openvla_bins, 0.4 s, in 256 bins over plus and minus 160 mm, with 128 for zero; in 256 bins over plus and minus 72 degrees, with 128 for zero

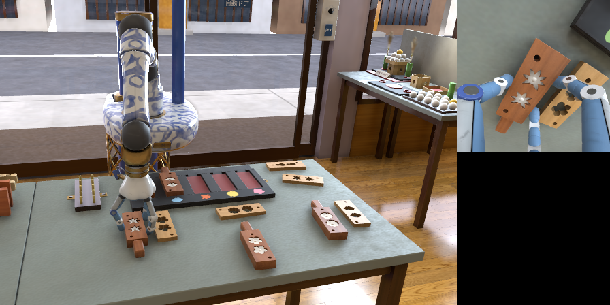R -240 190 1203, -5 92 38, 95 -7 30, 67, tips 0 -44 147, 34 21 147, -34 21 147. Base. Camera 664, 5 -93 -37

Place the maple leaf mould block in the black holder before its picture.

128 122 126 128 128 128 86 128 134 127 124 124 127 132 124 127 128 128 128
